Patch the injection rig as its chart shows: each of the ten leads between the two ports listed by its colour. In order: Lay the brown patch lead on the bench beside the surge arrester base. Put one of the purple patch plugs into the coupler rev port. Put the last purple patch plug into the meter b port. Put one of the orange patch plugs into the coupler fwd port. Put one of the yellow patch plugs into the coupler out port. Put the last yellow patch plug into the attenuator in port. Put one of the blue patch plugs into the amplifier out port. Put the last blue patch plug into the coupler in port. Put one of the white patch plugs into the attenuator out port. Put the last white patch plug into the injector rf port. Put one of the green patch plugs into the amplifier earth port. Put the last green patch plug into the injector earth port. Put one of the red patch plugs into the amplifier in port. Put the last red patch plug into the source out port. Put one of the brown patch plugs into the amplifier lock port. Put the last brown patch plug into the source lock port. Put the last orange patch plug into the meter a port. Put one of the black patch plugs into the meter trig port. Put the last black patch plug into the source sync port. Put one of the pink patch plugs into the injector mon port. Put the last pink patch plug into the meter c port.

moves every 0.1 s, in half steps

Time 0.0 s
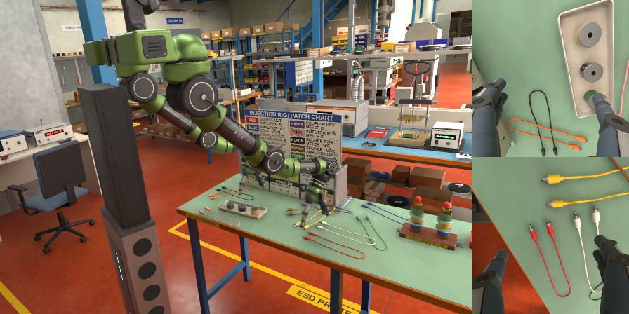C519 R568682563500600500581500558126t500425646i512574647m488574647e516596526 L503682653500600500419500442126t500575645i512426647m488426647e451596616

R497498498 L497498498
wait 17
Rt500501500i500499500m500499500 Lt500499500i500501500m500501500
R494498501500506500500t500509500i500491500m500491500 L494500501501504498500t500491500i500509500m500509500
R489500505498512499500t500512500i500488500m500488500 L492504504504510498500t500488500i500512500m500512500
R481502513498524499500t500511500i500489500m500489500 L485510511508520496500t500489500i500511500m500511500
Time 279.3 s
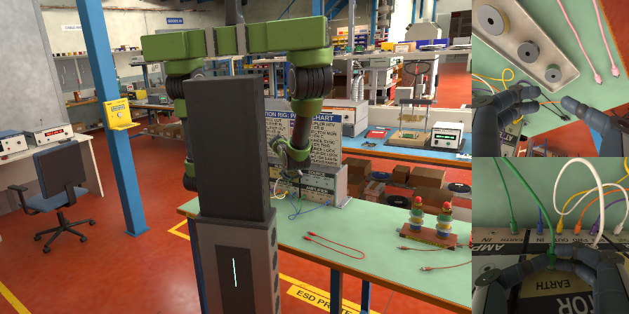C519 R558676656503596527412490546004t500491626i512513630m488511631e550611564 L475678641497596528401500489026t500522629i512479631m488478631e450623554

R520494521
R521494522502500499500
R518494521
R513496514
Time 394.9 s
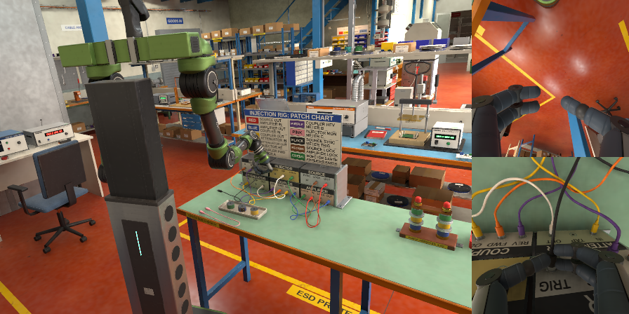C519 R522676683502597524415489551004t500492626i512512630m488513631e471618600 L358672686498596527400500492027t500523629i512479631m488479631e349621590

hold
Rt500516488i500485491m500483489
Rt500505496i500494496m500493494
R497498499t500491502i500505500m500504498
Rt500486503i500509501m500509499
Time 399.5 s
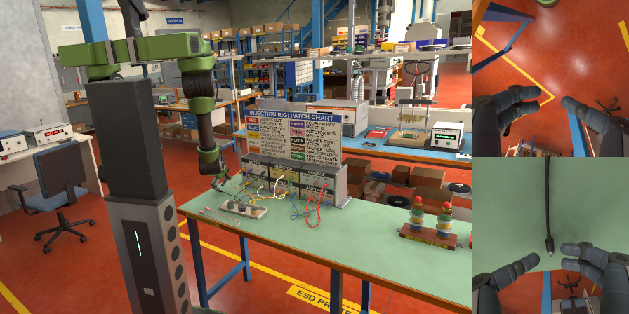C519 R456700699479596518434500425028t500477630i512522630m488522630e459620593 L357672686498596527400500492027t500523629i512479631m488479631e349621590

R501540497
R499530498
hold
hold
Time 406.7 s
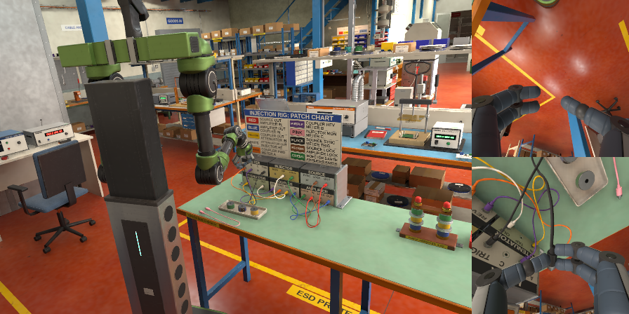C519 R497657670486595527405495470004t500492626i512513630m488513631e459623570 L357672686498596527400500492027t500523629i512479631m488479631e349621590

R634498412496548501500
R636502411497548503500
R636506411497548503500
R636510413496548501500
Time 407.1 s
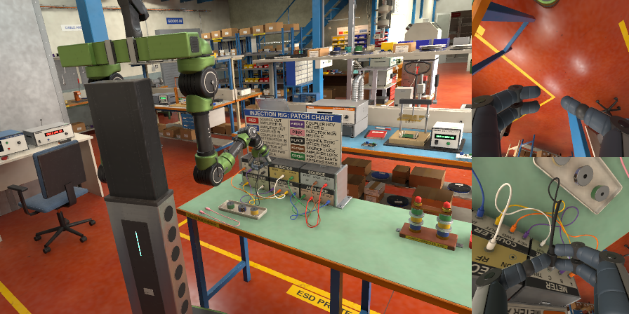C519 R518657656491596528400492496004t500492626i512513630m488513631e458623570 L358672686498596527400500492027t500523629i512479631m488479631e349621590

R636512413496548501500
R638516417496548501500
R638520419498548501500
R639526425498546501500
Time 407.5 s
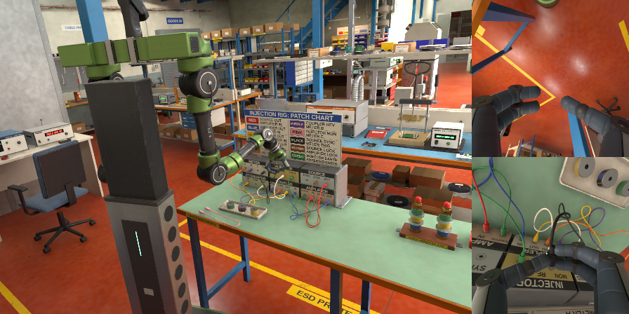C519 R538659644496596528402490519004t500492626i512513630m488513631e462623574 L358672686498596527400500492027t500523629i512479631m488479631e349621590

R640534433498544501500
R632546453498540501500
R619556477498532501500
R592560502500522500500
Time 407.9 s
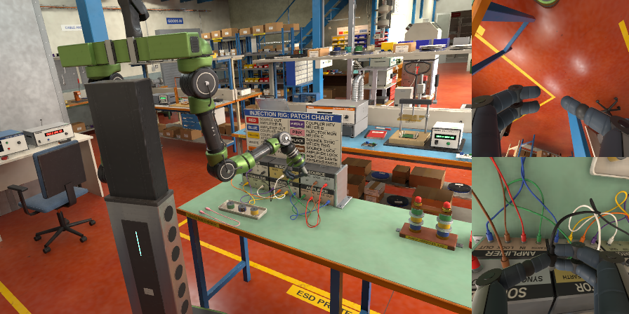C519 R562666635502596528411489544004t500492626i512513630m488513631e473621580 L358672686498596527400500492027t500523629i512479631m488479631e349621590

R565556521
R538544529
R520532525
R508518516499500498500
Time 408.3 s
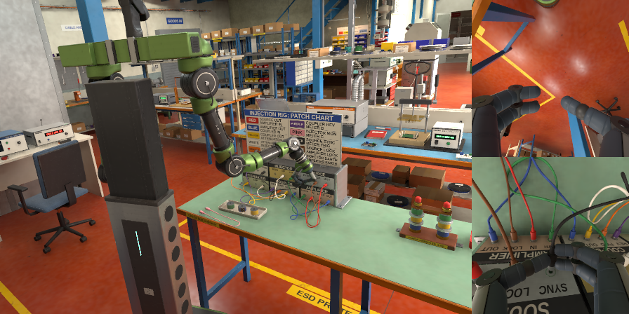C519 R571675638503596528413489548004t500492626i512513630m488513631e481619585 L358672686498596527400500492027t500523629i512479631m488479631e349621590

Rt500515489i500486491m500483489
Rt500512492i500488493m500486492
hold
R499498498
hold
R499498498498500501500
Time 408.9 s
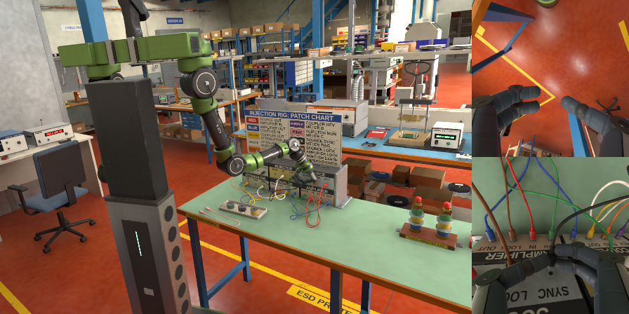C519 R572676639504596528413490548004t500492626i512513630m488512631e482619586 L358672686498596527400500492027t500523629i512479631m488479631e349621590

R499496498496500501500
R500494500492500503500
R501492502491500505500
R501490504491500505500
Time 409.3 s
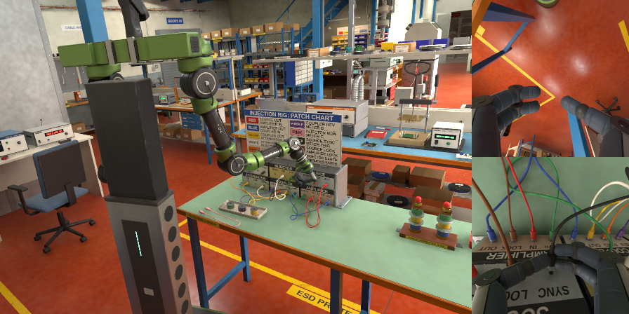C519 R572675639502597525413490548004t500492626i512513630m488512631e483618587 L358672686498596527400500492027t500523629i512479631m488479631e349621590

R505492507
R505496509496500501500
R506498511
R506498511
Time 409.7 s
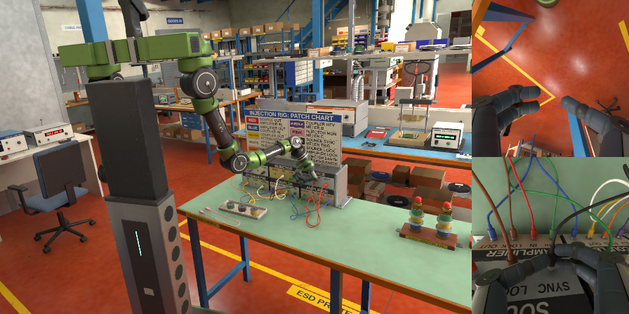C519 R573675641501598522413490549004t500492626i512513630m488512631e486617589 L358672686498596527400500492027t500523629i512479631m488479631e349621590

R506496511
R508496510t500514491i500487492m500485491
Rt500515489i500485491m500483489
Rt500517487i500484490m500482488
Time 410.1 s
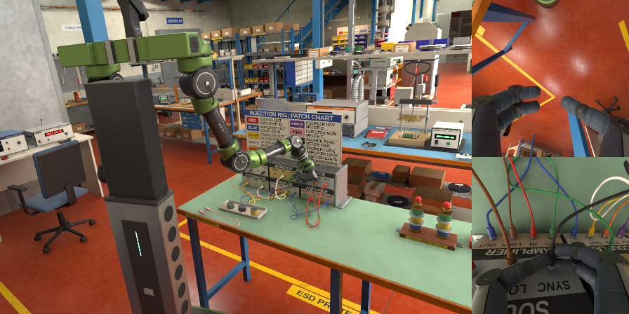C519 R574675641500598521413490549004t500492626i512513630m488513631e487617590 L357672686498596527400500492027t500523629i512479631m488479631e349621590

Rt500518486i500483489m500481487
hold
hold
R508494510
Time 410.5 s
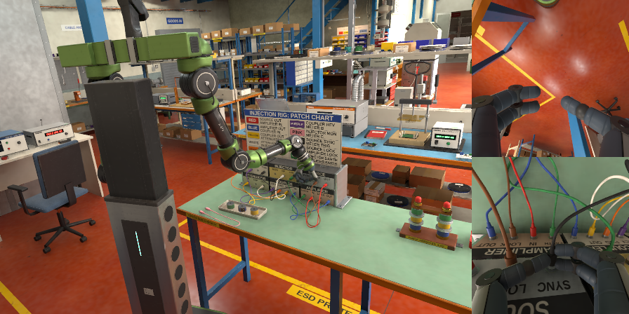C519 R574675642500598521413490549004t500492626i512513630m488513631e487617590 L358672686498596527400500492027t500523629i512479631m488479631e349621590

R512492515
R516492520
R520492525
hold
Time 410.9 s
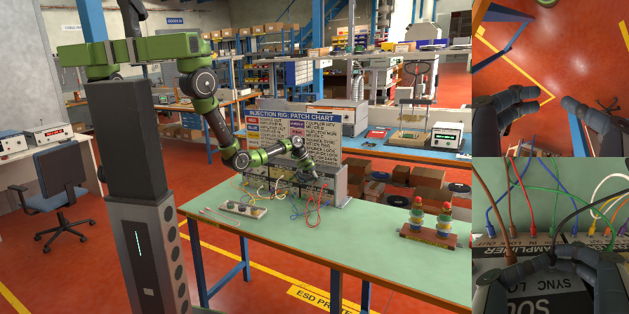C519 R574675642500598521413490549004t500492626i512513630m488513631e488616591 L357672685498596527400500492027t500523629i512479631m488479631e349621590

R516492520
R508492510
R503494503
R499494496
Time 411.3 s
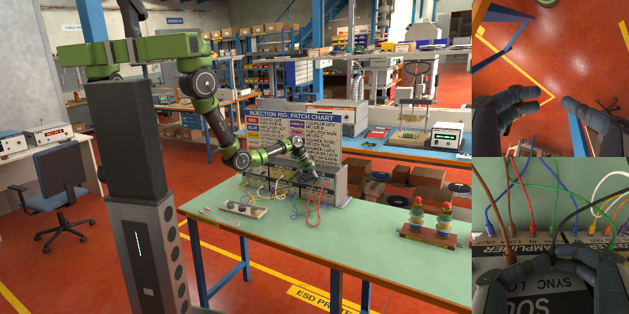C519 R575675643500598522413490549004t500492626i512513630m488513631e488616591 L357672685498596527400500492027t500523629i512479631m488479631e349621590

R495496491
R493496492
hold
hold
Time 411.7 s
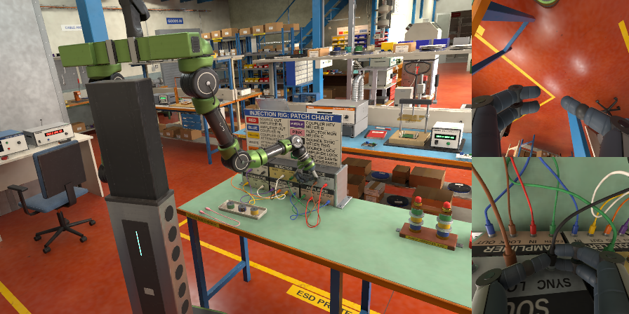C519 R574675643501598522413490549004t500492626i512513630m488513631e487617590 L358672686498596527400500492027t500523629i512479631m488479631e349621590

hold
R496496495t500510494i500491496m500490495
R497496497t500499500i500499500m500499500
Rt500498500i500501500m500501500
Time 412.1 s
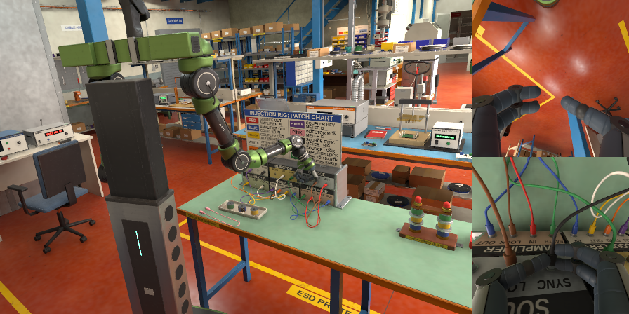C519 R574675643501598522413490549005t500491626i512513631m488513632e487617590 L358672686498596527400500492027t500523629i512479631m488479631e349621590

Rt500497500i500503500m500503500
Rt500497500i500504499m500504499
R499496498t500491501i500508499m500508499
R497486497t500491502i500505500
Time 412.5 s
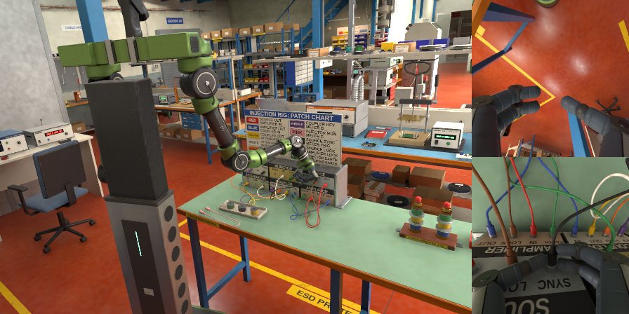C519 R574675642501598522413490549013t500487627i512517630m488517631e487617590 L358672686498596527400500492027t500523629i512479631m488479631e349621590

R493474494t500492502
R484460480t500495502i500501501m500502500
R471446468
R443440455500494500500
